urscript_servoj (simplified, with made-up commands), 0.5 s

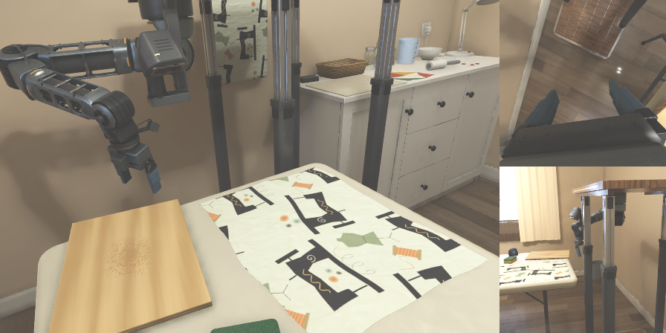R joints 14 92 -107 139 91 -84 89, 507 195 824, -12 -20 -97, -58 81 -10, 94. Torso joints 243. Camera 602 1026 1231, -41 -80 -44, -87 48 -6
servoj([0.2506, 1.6044, -1.8606, 2.4319, 1.5849, -1.4579, 1.5518])
rq_move(0)
set_torso([0.243])

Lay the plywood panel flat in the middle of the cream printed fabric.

servoj([0.2336, 1.7036, -1.6915, 2.4035, 1.4138, -1.4165, 1.5774])
